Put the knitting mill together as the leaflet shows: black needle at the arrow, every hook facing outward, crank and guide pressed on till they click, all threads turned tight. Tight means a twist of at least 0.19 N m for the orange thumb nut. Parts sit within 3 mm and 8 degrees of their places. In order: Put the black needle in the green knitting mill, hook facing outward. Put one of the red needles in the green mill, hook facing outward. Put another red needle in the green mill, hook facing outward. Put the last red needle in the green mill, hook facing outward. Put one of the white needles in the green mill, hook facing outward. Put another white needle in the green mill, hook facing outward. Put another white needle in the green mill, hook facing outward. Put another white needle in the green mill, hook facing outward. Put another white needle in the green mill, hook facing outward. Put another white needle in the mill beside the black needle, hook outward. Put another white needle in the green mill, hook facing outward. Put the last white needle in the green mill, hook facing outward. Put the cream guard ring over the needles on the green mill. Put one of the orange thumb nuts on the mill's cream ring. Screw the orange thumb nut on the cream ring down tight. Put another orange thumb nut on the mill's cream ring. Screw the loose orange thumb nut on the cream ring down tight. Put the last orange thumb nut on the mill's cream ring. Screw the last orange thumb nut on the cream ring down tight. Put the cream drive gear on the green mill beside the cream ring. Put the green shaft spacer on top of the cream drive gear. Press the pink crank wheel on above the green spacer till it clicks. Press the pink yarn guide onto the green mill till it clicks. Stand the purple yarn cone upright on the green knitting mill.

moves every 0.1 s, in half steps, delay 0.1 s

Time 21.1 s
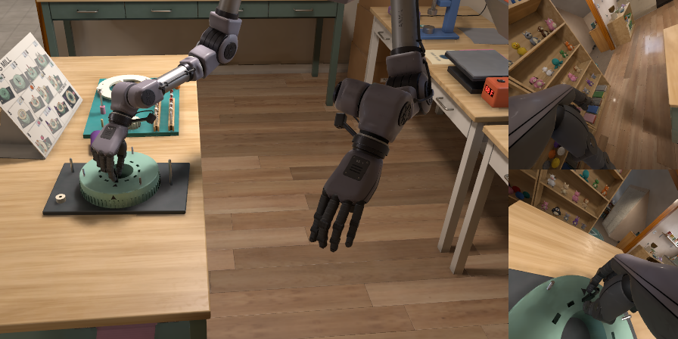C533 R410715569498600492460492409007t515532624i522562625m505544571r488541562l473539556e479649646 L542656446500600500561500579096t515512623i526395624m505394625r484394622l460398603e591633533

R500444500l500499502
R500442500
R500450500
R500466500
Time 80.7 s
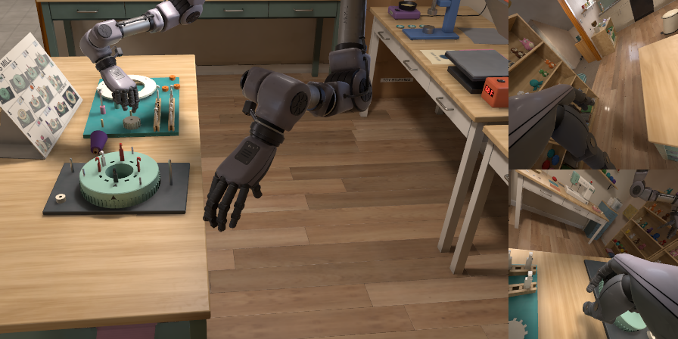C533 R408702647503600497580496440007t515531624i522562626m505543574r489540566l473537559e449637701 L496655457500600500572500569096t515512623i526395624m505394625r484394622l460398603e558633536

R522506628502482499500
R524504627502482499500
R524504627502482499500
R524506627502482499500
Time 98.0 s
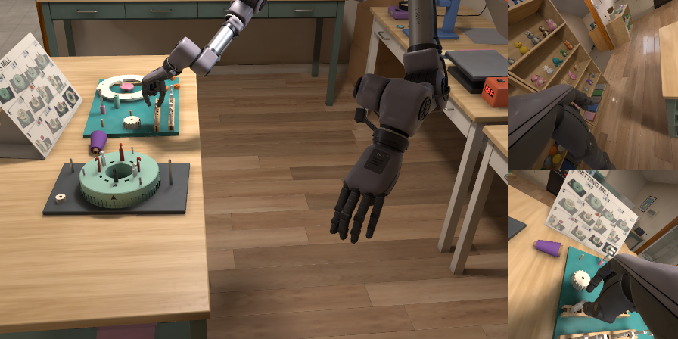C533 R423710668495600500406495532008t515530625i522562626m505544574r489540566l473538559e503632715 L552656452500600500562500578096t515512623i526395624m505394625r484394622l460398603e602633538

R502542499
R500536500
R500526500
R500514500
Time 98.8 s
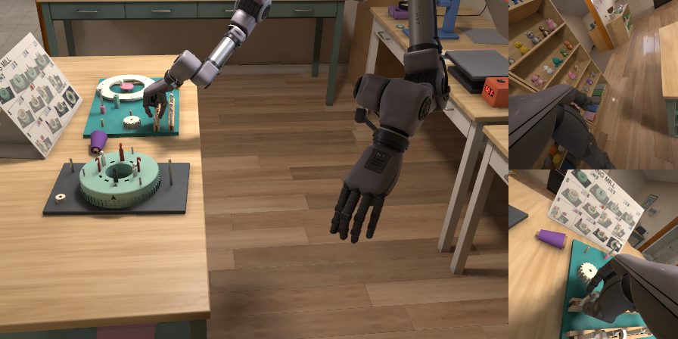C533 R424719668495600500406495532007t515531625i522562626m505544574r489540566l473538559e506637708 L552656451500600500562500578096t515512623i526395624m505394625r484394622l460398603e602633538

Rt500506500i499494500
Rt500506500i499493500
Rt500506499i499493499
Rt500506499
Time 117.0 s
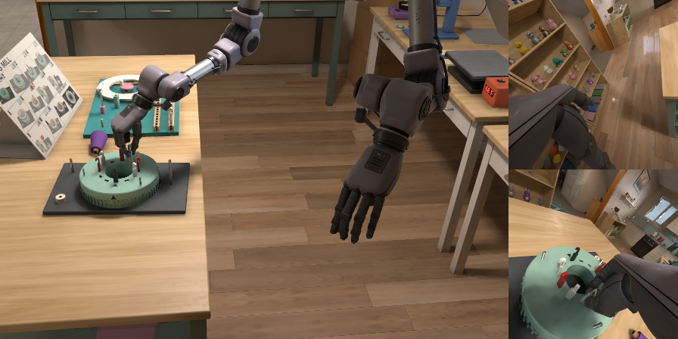C533 R415713596499600493421495439000t515539625i521555625m505544567r488542559l473539554e496650665 L552656451500600500562500578096t515512623i526395624m505394625r484394622l460398603e602633538

hold
Rt501507498
Rt501505499i500495499
Rt501502500i500498500
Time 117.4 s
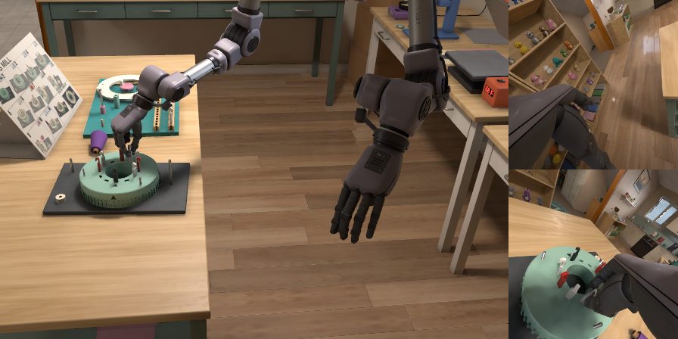C533 R415713596499600493421495439000t515539625i521555625m505544567r488542559l473539554e496650665 L552656451500600500562500578096t515512623i526395624m505394625r484394622l460398603e602633538

Rt500499500i500500499
Ri500501500
Rt500499500i500501500
Rt500499500i500501500
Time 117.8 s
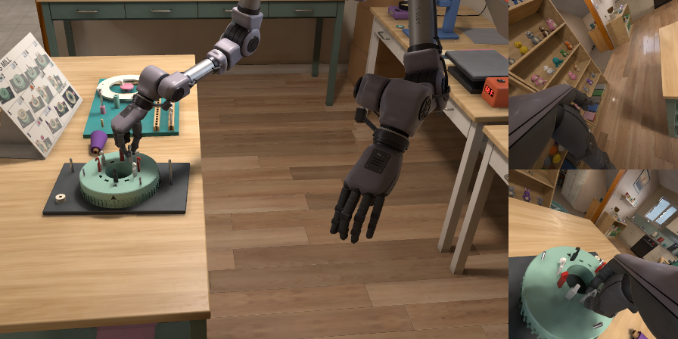C533 R415713596499600493421495439000t515537625i521556626m505544567r488542559l473539554e496650665 L552656451500600500562500578096t515512623i526395624m505394625r484394622l460398603e602633538

Rt500497500i500503500
Rt500493500i500506500m500500502r500499502l500499502
Rt500494500m500498504r500499504l500499503
Ri500503500m500499507r500499505l500499504
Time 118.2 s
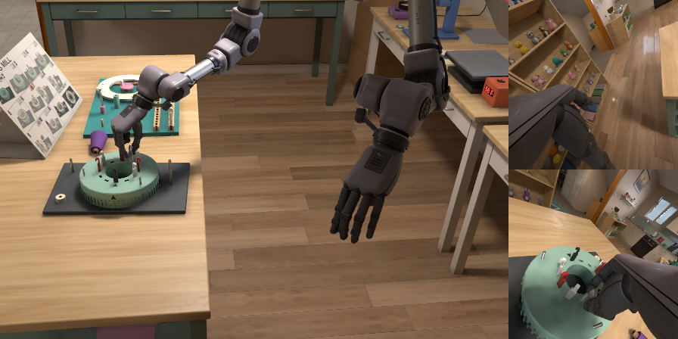C533 R415713596499600493421495439005t515533625i522560625m505544568r488541560l473538555e496650665 L552655451500600500562500578096t515512623i526395624m505394625r484394622l460398603e602633538

Rm500500507r500499504
Rr500500503l500500502
R500498500m500501504r500500502
R499482498m500500501l500500501
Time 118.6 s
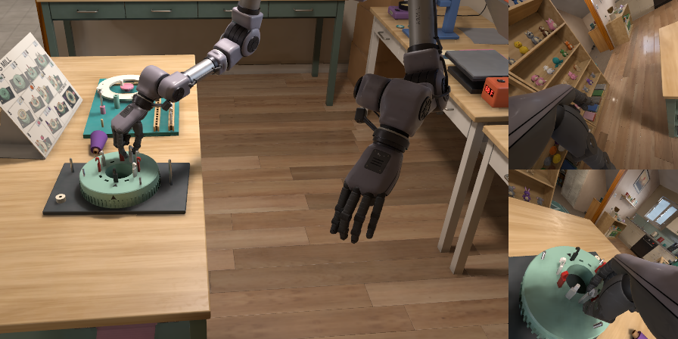C533 R415713596499600493421495439008t515531625i522562626m505544575r489540565l473538559e496650665 L552656451500600500562500578096t515512623i526395624m505394625r484394622l460398603e602633538

R500462503m500500499
R502440513500502500500
R509430528502508499500
R518450561502524499500
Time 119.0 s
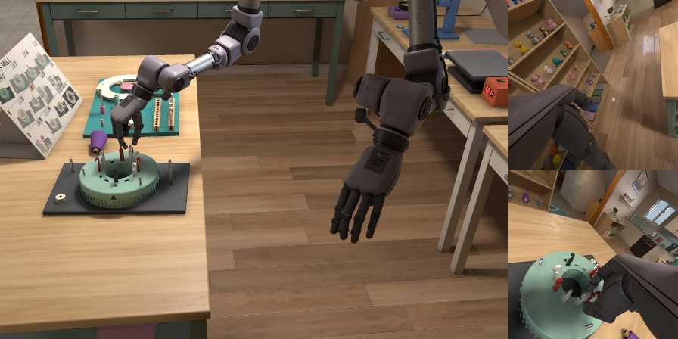C533 R416704598499600493420495440008t515530625i522562626m505544575r489540566l473538559e496650668 L552655451500600500562500578096t515512623i526395624m505394625r484394622l460398603e602633538

R527484594500538500500
R533506615500546500500
R532510618503546500500
R534510617503546500500
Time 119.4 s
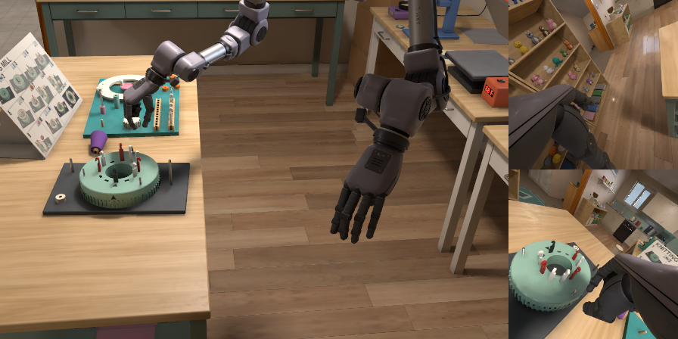C533 R421700617497600494407495464008t515530625i522562626m505544575r489540566l473538559e502648684 L552656452500600500562500578096t515512623i526395624m505394625r484394622l460398603e602633538

R534512617501546502500
R532512618501546502500
R533512620502546499500
R534510617502546499500
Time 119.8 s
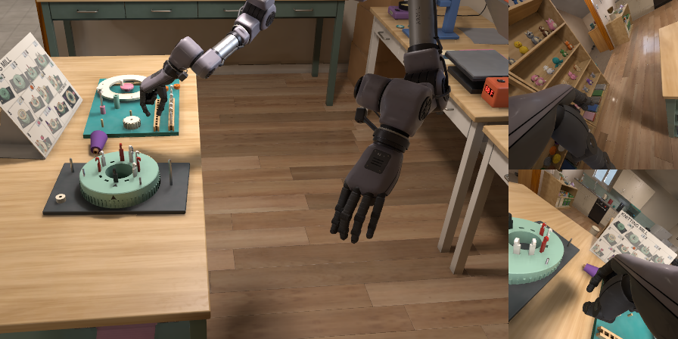C533 R428702642495600496400495496008t515530625i522562626m505544575r489540566l473538559e509641702 L552655451500600500562500578096t515512623i526395624m505394625r484394622l460398603e602633538

R531510614503544500500
R528510599503540500500
R522510581502532499500
R514516549502520499500
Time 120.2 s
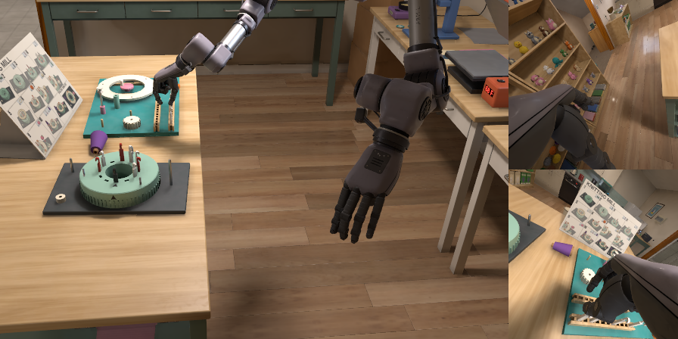C533 R434704664495600499404495526008t515530625i522562626m505544575r489540566l473538559e512631716 L552656452500600500562500578096t515512623i526395624m505394625r484394622l460398603e602633538

R506522525502510499500
R504518505
hold
hold
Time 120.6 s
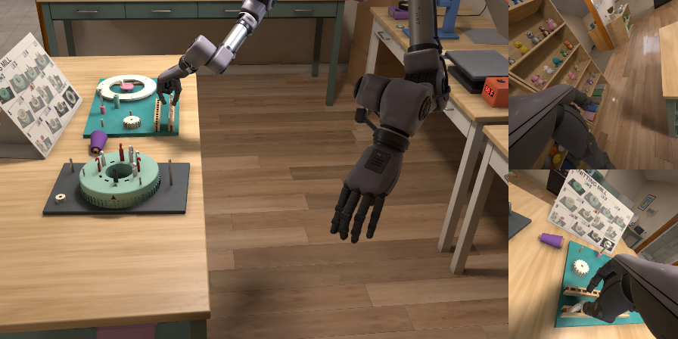C533 R436707669495600500406496533008t515530625i522562626m505544575r489540566l473538559e513630718 L552655451500600500562500578096t515512623i526395624m505394625r484394622l460398603e602633538

R500500500
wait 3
R500516500
R498534501
R500544500
R500544500
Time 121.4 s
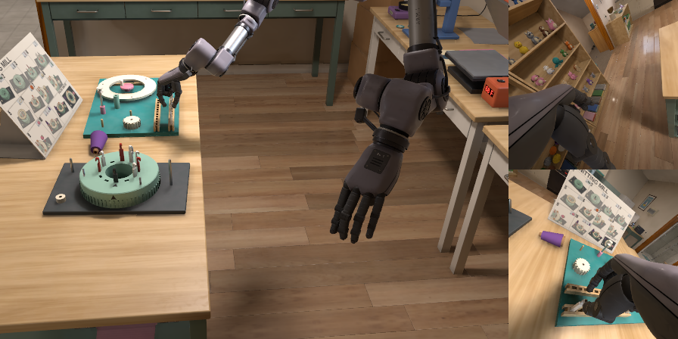C533 R436711669495600500406496533008t515530625i522562626m505544575r489540566l473538559e514631716 L552656452500600500562500578096t515512623i526395624m505394625r484394622l460398603e602633538

R500538500
R500528500
R500514500501500502500
hold
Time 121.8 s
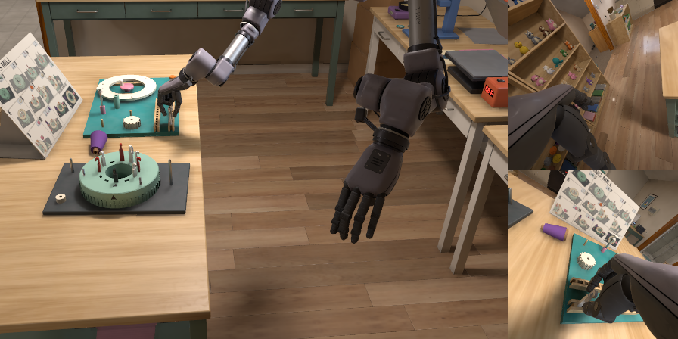C533 R436719669495600500406496533008t515530625i522562626m505544575r489540566l473538559e515635711 L552655451500600500562500578096t515512623i526395624m505394625r484394622l460398603e602633538

hold
hold
Rt500505499i499497500
Rt500507499i499495500
Rt500506500
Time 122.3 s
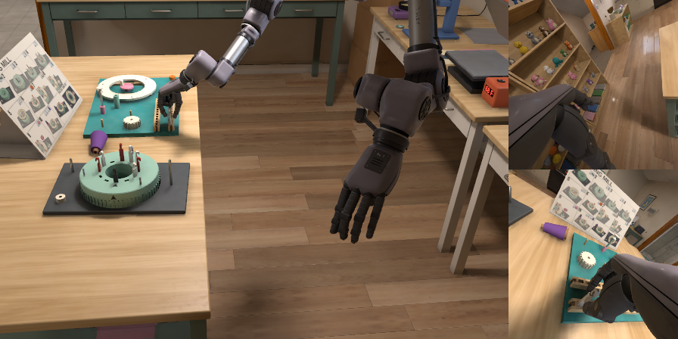C533 R436719669495600500406495533007t515531625i522562626m505544575r489540566l473538559e515635711 L552656451500600500562500578096t515512623i526395624m505394625r484394622l460398603e602633538

Rt500504500i499495500
Rt500504500i499495500
Rt500505500i499495500
Rt501501499i500497499
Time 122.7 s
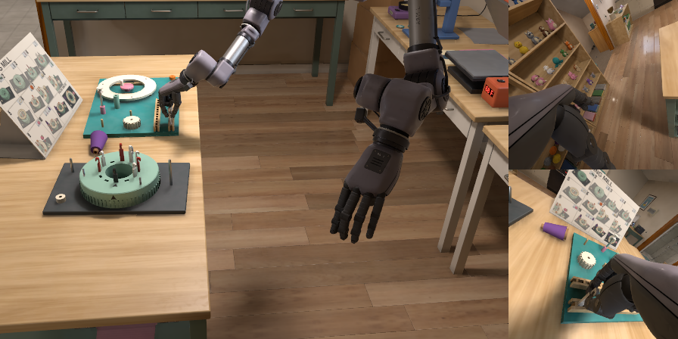C533 R436719669495600500406495533000t515538624i521556626m505544575r489540566l473538559e515635711 L552655451500600500562500578096t515512623i526395624m505394625r484394622l460398603e602633538

R500500500t501505498i499494497m500500498r500500499l500500499
Rt501509496i499490495m500500497r500500497l500500497
Rt501512496i499489496m500500497
Rt502511496i499490496m500500497r500500497l500500498
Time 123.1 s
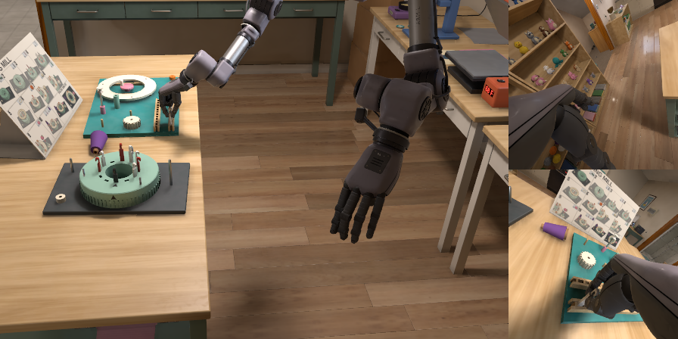C533 R436719669495600500406495533000t514538624i521554625m505544573r489540565l473538558e515635711 L552656451500600500562500578096t515512623i526395624m505394625r484394622l460398603e602633538

Rm500500497r500500497l500500498
Rm500500497l500500498
Rm500500497r500500497l500500498
hold
